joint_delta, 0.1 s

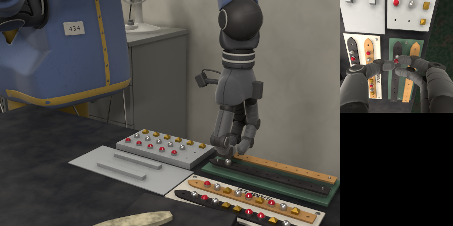R joints 119 24 -127 88 -67 27 50, 866 -164 48, -1 0 -100, -19 98 0, 3, tips 0 -15 159, 15 13 161, -15 8 159. Torso joints 445. Base. Camera 1313 -801 396, -66 68 -32, 72 70 0

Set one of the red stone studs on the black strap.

R490491503478500497516497t500503498i500497498m500500500 B500500500
